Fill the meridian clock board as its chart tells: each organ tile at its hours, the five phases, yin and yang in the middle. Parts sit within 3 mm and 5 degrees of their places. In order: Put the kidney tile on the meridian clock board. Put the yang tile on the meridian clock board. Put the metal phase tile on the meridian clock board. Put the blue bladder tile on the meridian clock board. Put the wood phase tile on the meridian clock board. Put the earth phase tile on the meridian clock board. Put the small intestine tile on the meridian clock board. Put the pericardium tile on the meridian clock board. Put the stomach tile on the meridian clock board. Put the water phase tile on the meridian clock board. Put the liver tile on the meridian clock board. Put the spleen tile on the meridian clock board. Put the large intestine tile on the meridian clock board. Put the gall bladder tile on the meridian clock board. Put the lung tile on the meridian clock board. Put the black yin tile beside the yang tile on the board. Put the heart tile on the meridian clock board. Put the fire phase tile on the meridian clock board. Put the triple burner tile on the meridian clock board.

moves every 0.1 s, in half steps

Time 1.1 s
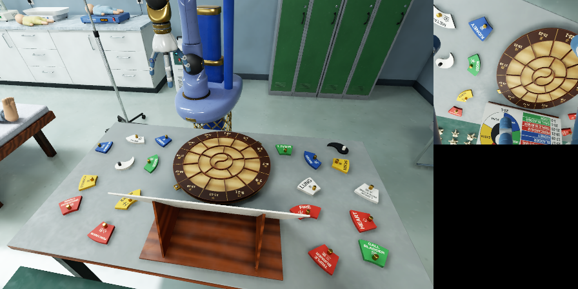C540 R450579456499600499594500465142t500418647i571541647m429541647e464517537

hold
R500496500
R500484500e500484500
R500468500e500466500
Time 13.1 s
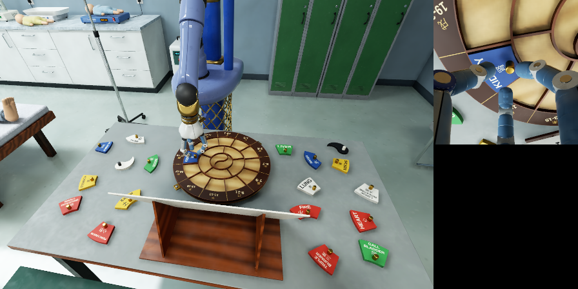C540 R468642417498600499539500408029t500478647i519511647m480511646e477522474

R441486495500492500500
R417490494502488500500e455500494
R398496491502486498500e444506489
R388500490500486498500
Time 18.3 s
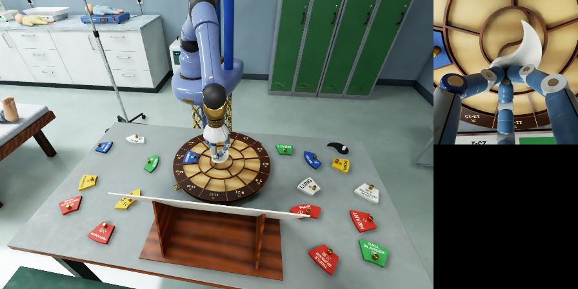C540 R494638407500600503574502433007t500490646i510505647m489507646e484528471

R520524499
R504526500
R500516500
R500504500
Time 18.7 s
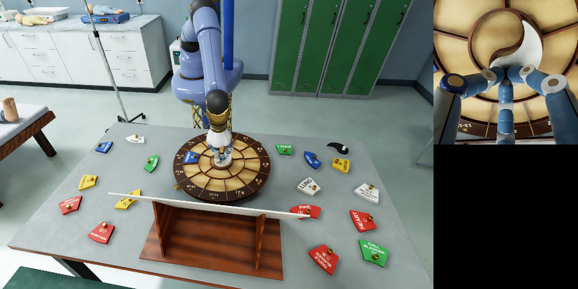C540 R496643407501600503574501433007t500490646i509505646m489507646e485531469

hold
hold
R498504500500506498500
R498510500500512496500
R500512500
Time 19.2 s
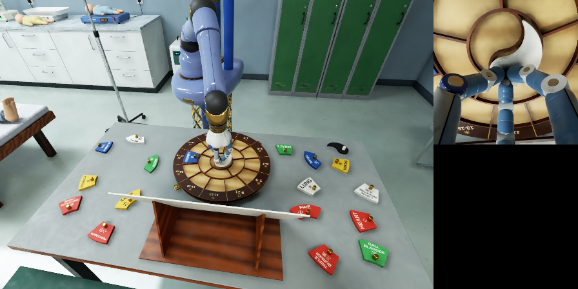C540 R496644407502600502571500430007t500490646i509505646m489507646e484532469

R500512502
R500512502
R500510500
R500506500
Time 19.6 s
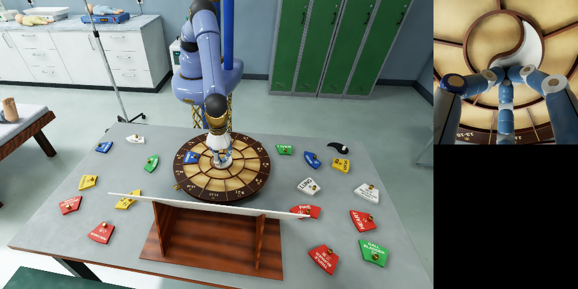C540 R496646407503600502571500429007t500490646i510506647m489507646e484533468

hold
hold
R498504500497498494500
R496504500495498491500
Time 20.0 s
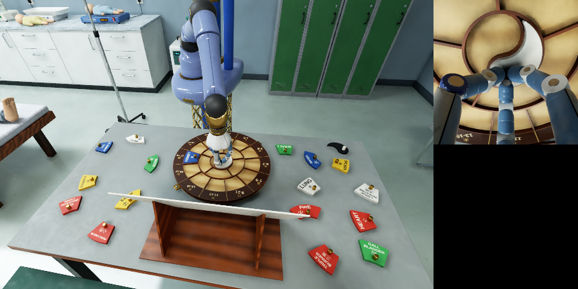C540 R496647407504600502571498430007t500490646i509506646m489507646e484533468

R496500500497498492500
hold
hold
hold
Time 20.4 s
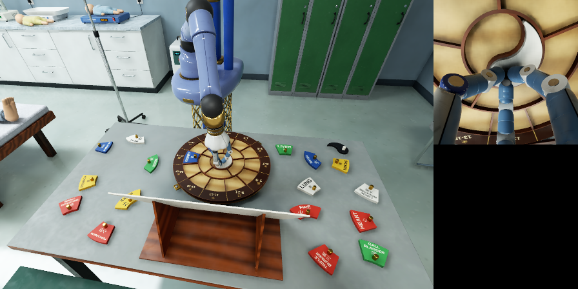C540 R496647407508600500572495430007t500490646i509506646m489507646e481532468

Rt500505498i491495496m508495496
Rt500502500i497498499m503498499
Rt500499500i501500500m499500500
Ri501501500m499501500
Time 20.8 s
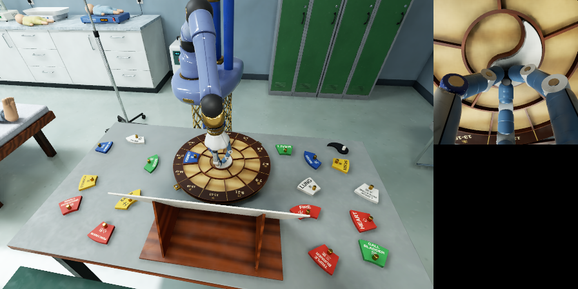C540 R496647407508600500572495430010t500489647i511506647m488508647e481532468

R500498500t500498499i501501499m499501499
R500494500t500498499i502501499m498501499
R500482500t500494500i505503500m495503500
R498474502t500490501i508505500m492504501
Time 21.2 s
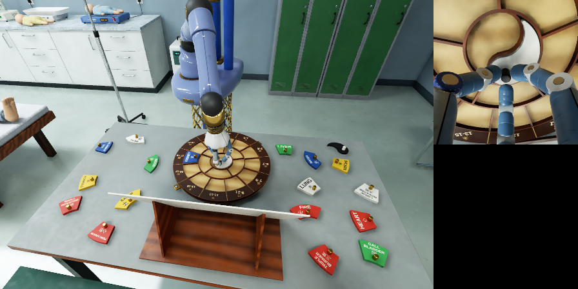C540 R496644407508600500572495430018t500484646i514508647m484510646e481531468

R487472508498496500500i507504500m494503501
R470478516498490500500m497501500
R443484527498480500500
R420490538500472500500t500499500e456466518
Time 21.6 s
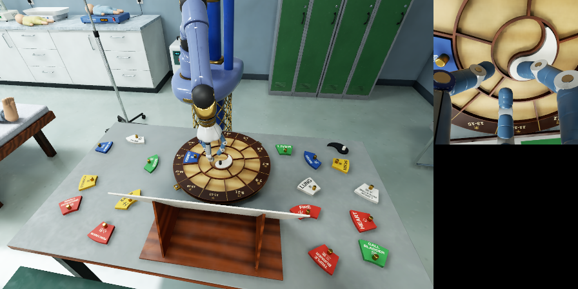C540 R489640410507600499577494436029t500478647i519512646m480511646e477525471

R405494548500466500500
R396496553498462502500
R390498554498462502500
R392500556500462502500
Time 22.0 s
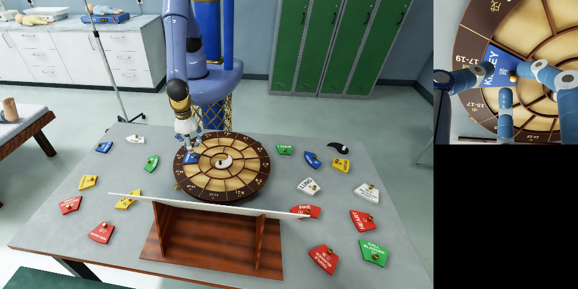C540 R464640423506600500592494462030t500477647i520512646m480511646e463517476

R392500556500462502500
R392498554498462502500
R392498554498462502500
R392500554498462502500
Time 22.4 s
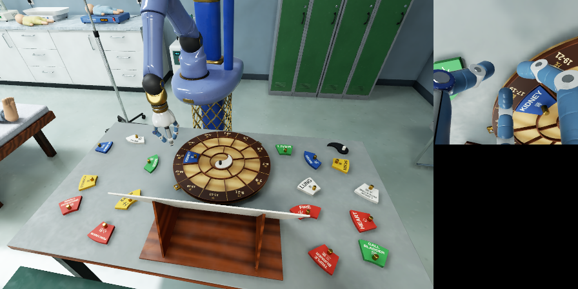C540 R443640433505600500599495487030t500477647i520512646m480511646e448513482

R392500556500462504500
R392500554499462504500e445494531
R392504554499462504500
R392508554499462504500
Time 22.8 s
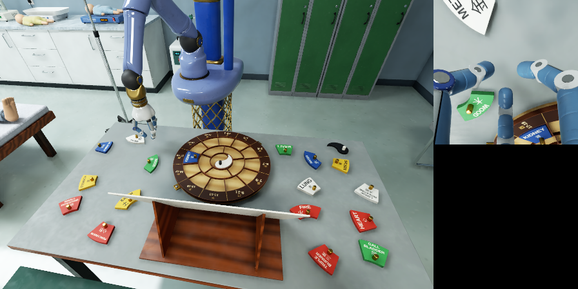C540 R419640445503600500599497516030t500477647i520512646m480511646e434512489

R400514551499464504500
R411516545498468502500
R436516532500478502500
R458512521500486502500
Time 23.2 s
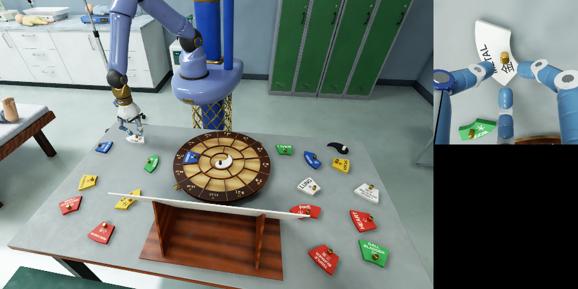C540 R399644455501600500592499539030t500477647i520512646m480511646e422514495

R481506510
R494500503500498502500
hold
hold
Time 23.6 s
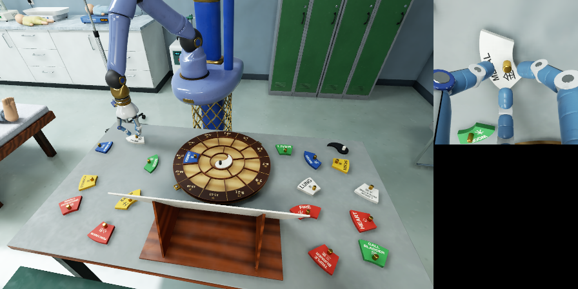C540 R398644455500600500591500541030t500477647i520512646m480511646e420515496

R500514502t500503500i498499500m502499500
R498526502t500505500i496497500m504498500
R498526500t500505500
R500520500t500505500i496497500m504498500
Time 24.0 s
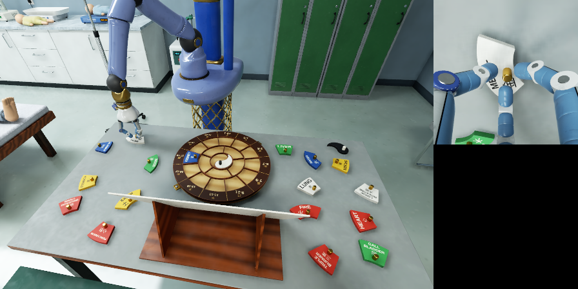C540 R397649456500600500591500541021t500482647i516509647m483510646e419518494

Rt500505500i496498500m504498500
R500504500t500505500i496498500m504498500
Rt500505500i496498500m504498500
Rt500505500i496498500m504498500
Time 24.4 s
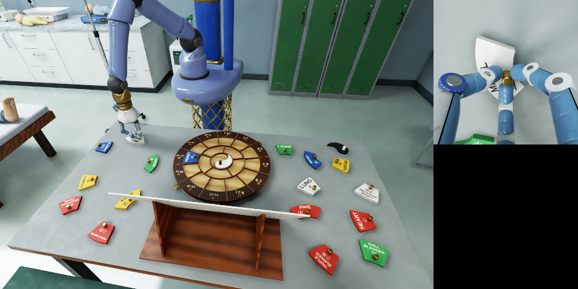C540 R397650456500600500591500541012t500487647i513507647m487508646e418519493

Rt500505500i496498500m504498500
Rt500502500i499499500m501500500
R500496500t500504498i495497497m505497497
R500484500t500507495i491495494m509495494
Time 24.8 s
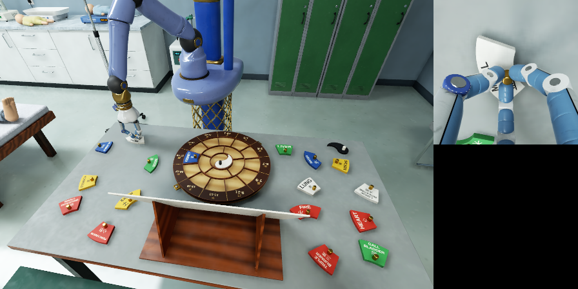C540 R397649456500600500591500541008t500490647i511506647m489507647e418518494

R502468500500502500500t500509495i488493493m511493493
R514454496500510500500
R529450490500520500500t500508496i489494494
R552458483500538500500
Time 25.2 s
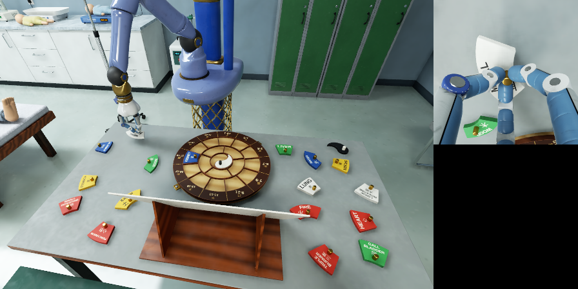C540 R402640454500600500595501530007t500491646i511506646m489506646e423512496

R574472477500554500500m510495494
R591486470500566500500
R601496467500572500500e580490464
R603500467502576498500e582494465
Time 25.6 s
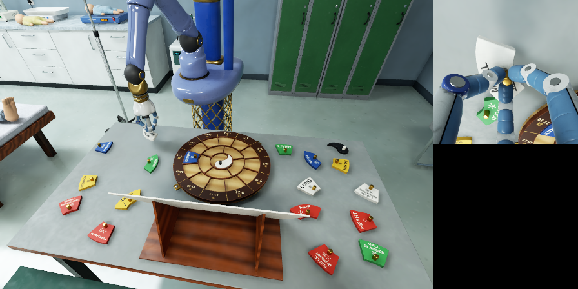C540 R419637449499600499599501488007t500491646i511506646m489506646e439508492

R604498465500576498500
R603500467500576500500
R603500467500576500500
R603500467500576498500
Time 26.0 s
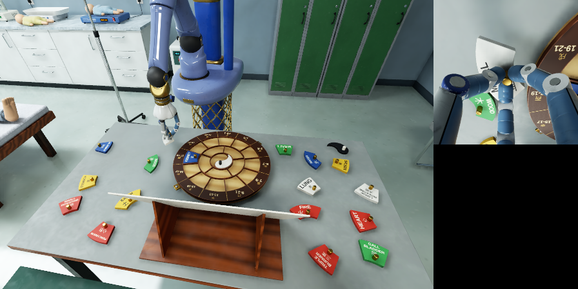C540 R445637440499600499572500431007t500491646i511506646m489506646e457508486

R603500467500576498500
R603500467500576498500
R602500465500574500500
R602500465500574500500
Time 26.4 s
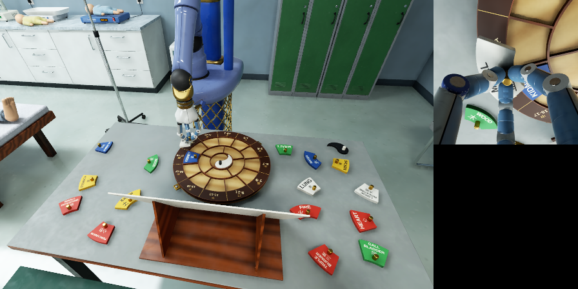C540 R467637433499600499524499403007t500491646i511506646m489506646e474511484

R603498467500574498500
R595498470498570498500
R583502473498562498500
R562510480498546498500e554524499
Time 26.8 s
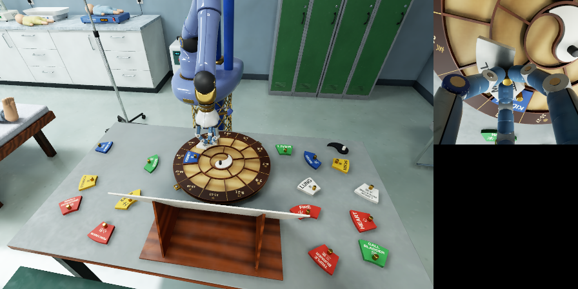C540 R485637428500600499479499402007t500491646i511506646m489506646e490515484

R539518487500530500500e538524495
R517524494500516500500e517520490
R504524498
R500514500
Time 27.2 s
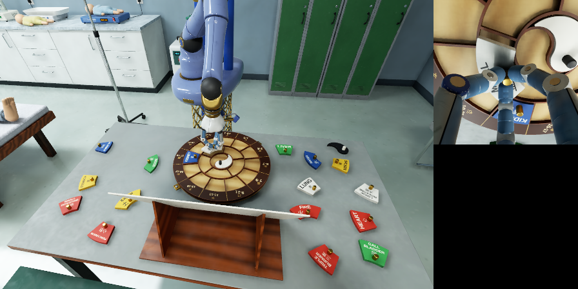C540 R490642426500600499465499406007t500491646i511506646m489506646e495520482

R500504500
Ri489495494m510495495
R498500500
hold
hold
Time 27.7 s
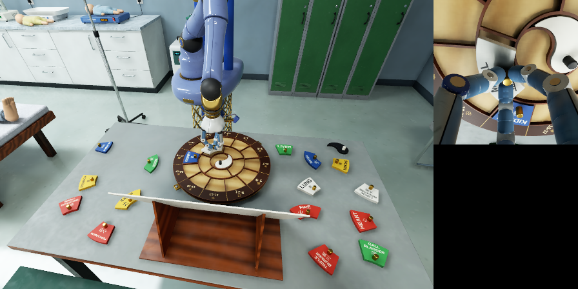C540 R490643426500600498466499406007t500491646i510506646m489506646e495520481

R502504500502498498500
R504510500504498498500
R502514500504498498500
R502512500
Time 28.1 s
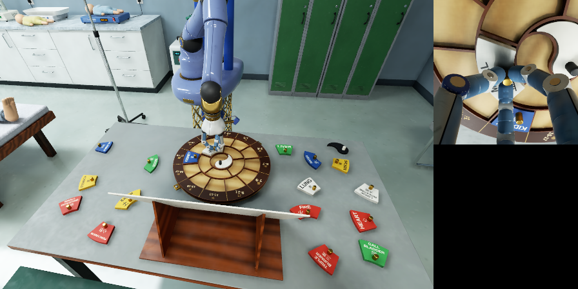C540 R491645426501600501467501406007t500491646i510506646m489506646e494522480

R500512500
R500510500
R500506500
hold
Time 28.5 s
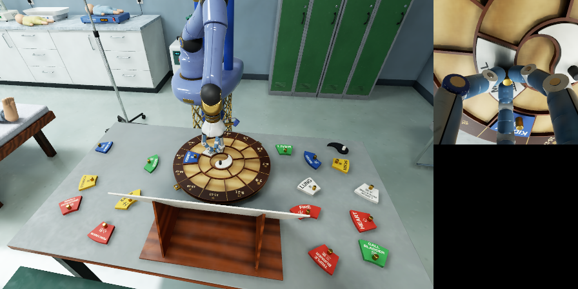C540 R491647426502600501467501406007t500491646i510506646m489506646e494523478

hold
R500500500t500506497i491496495m508497496
R500502500t500502499i497499499m503499499
Rt500499500i501500500m499500500
Rt500499500i501501500m499501500
R500498500t500498500i502501500m498501500
R500492500t500498500i502501500m498501500
R498482500t500493500i505503500m495503500
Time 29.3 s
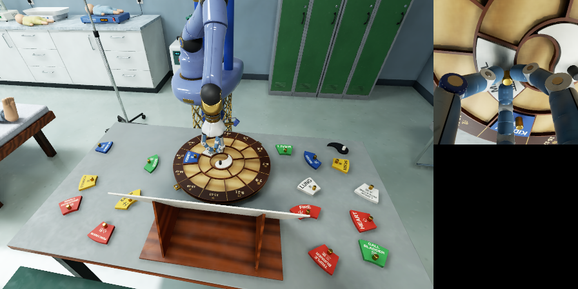C540 R491646426502600501467501406012t500488647i513507647m486508646e494523479

R496474500t500489500i507504500m492504500
R484474502500498500500m494503500
R468478504500496500500m497502500
R438484508500492500500
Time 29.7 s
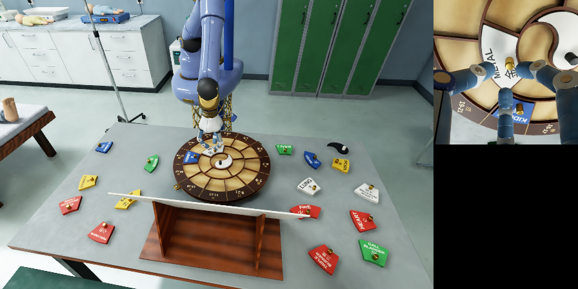C540 R487641426502600500468501405029t500478647i519511647m480511646e492519481

R415488511500488500500
R395494513500486502500
R387498514500486502500
R383500517500486500500e436494490
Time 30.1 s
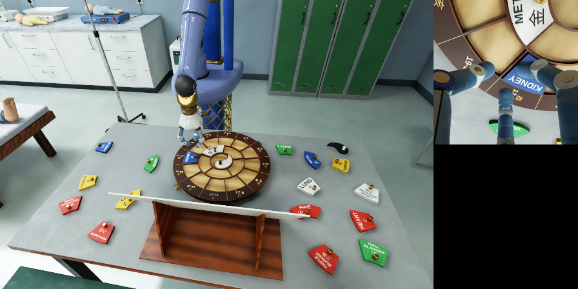C540 R466640429501600500478500402030t500477647i520511647m480512646e479516479

R381500515500486500500
R381498515500486500500
R383500515500484500500
R383500515500484502500
